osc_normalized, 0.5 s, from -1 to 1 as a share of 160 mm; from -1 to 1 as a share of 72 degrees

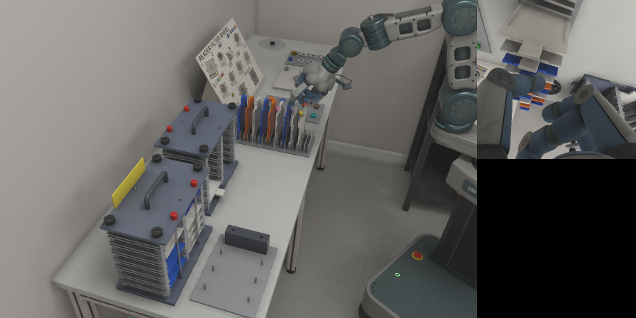R 356 -562 210, 29 -44 -85, 96 12 27, 42, tips 0 -33 157, -11 0 137, 0 28 157, 23 0 98. Base. Camera 1333 257 951, -52 -59 -62, -75 66 1

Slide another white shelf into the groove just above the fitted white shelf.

[-0.306, -0.026, -0.167, -0.033, 0.189, 0.296, 0.47, 0.000, 0.000, 0.000, 0.000, 0.000, 0.000, 0.000, 0.000, 0.000, 0.000, 0.000, 0.000, 0.000, 0.000, 0.000]
